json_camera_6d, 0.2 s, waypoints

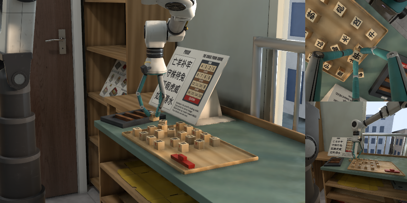R 7 42 1676, 0 98 21, -55 -18 81, 24, tips 0 -16 199, 17 9 200, -18 9 199. Base. Camera 1267, 0 -98 -22
{"arm": {"position": [0.007, 0.042, 1.676], "rotation": [-0.833, 0.113, -0.542, -0.554, -0.177, 0.814], "gripper": 0.024, "thumb": [0.000, -0.016, 0.199], "index": [0.017, 0.009, 0.200], "middle": [-0.018, 0.009, 0.199]}, "base": [0.000, 0.000, 0.000]}

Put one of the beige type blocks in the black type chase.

{"arm": {"position": [-0.008, 0.025, 1.751], "rotation": [-0.818, 0.121, -0.562, -0.575, -0.182, 0.797], "gripper": 0.010, "thumb": [0.000, -0.014, 0.198], "index": [0.012, 0.006, 0.198], "middle": [-0.013, 0.007, 0.198]}, "base": [0.000, 0.000, 0.000]}
